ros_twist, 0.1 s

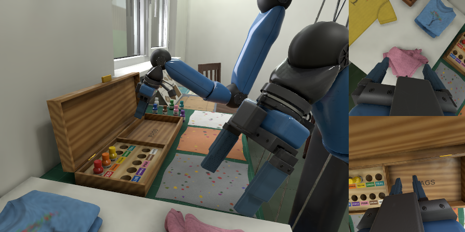R 533 -319 113, 31 -15 -94, -45 -89 -1, 31. L 501 260 195, 52 0 -85, -1 -100 0, 94. Base. Camera 670 500 391, -30 -90 -33, -95 31 4

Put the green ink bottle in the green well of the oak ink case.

right_twist: {linear: {x: -0.130, y: -0.201, z: 0.000}, angular: {x: -0.01, y: 0.01, z: -0.10}}
right_gripper: {position: 0.031}
left_twist: {linear: {x: 0.000, y: 0.000, z: 0.000}, angular: {x: 0.00, y: 0.00, z: 0.00}}
left_gripper: {position: 0.094}
cmd_vel: {linear: {x: 0.000, y: 0.000}, angular: {z: 0.00}}
